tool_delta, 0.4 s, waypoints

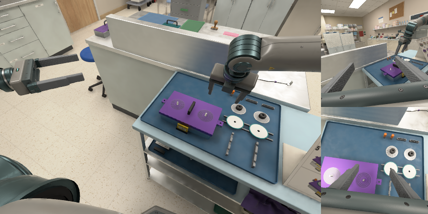R 256 426 431, 20 91 37, 87 0 -49, 96. L -284 294 436, 89 7 46, 46 -4 -89, 128. Base. Camera 600, 0 76 66, 100 0 0

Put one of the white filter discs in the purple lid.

R485595617499496500500 L500500499500500500500 B500500500
